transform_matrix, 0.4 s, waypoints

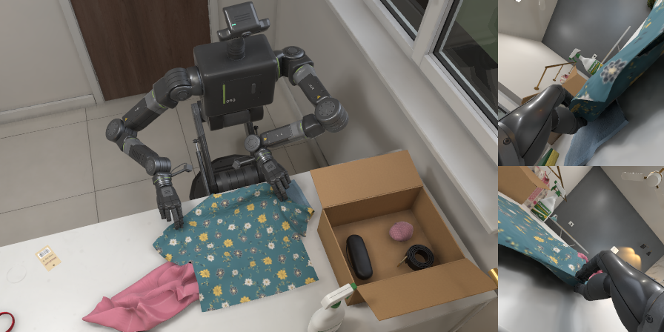R 496 -347 28, 63 -3 -77, 77 11 63, 0, tips 14 37 125, 24 50 126, 7 51 127, -10 43 56, -22 42 51. L 494 37 30, 63 30 -72, -76 6 -64, 0, tips 12 -38 125, 24 -46 124, 7 -51 127, -10 -43 56, -22 -42 51. Camera 1321 -344 1401, -58 18 -80, 29 96 0
right matrix: -0.068 0.771 0.634 0.496 0.993 0.115 -0.033 -0.347 -0.098 0.627 -0.773 0.028; gripper: 0.000; thumb: 0.014 0.037 0.125; index: 0.024 0.050 0.126; middle: 0.007 0.051 0.127; ring: -0.010 0.043 0.056; little: -0.022 0.042 0.051
left matrix: 0.153 -0.764 0.627 0.494 -0.950 0.060 0.305 0.037 -0.271 -0.642 -0.717 0.030; gripper: 0.000; thumb: 0.012 -0.038 0.125; index: 0.024 -0.046 0.124; middle: 0.007 -0.051 0.127; ring: -0.010 -0.043 0.056; little: -0.022 -0.042 0.051

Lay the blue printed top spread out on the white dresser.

right matrix: -0.068 0.771 0.633 0.498 0.993 0.115 -0.033 -0.345 -0.098 0.627 -0.773 0.029; thumb: 0.022 0.084 0.098; index: 0.017 0.029 0.114; middle: 0.003 0.027 0.111; little: -0.021 0.041 0.051
left matrix: 0.151 -0.765 0.626 0.494 -0.951 0.061 0.304 0.038 -0.271 -0.642 -0.718 0.030; thumb: 0.021 -0.084 0.098; index: 0.015 -0.026 0.114; middle: 0.003 -0.026 0.110; ring: -0.010 -0.044 0.055; little: -0.021 -0.041 0.052
